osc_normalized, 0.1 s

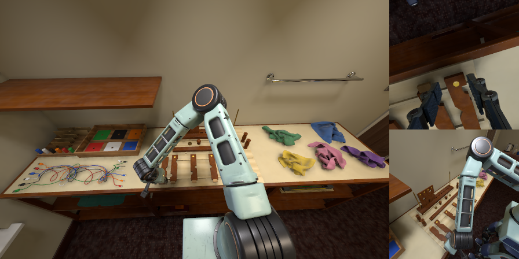R 327 314 77, 24 0 -97, 4 100 1, 48. Base. Camera 1 131 813, 71 -3 -70, -4 -100 0

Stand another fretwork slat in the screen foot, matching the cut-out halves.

[0.001, -0.001, -0.007, 0.000, 0.000, 0.000, 0.30, 0.000, 0.000, 0.000]
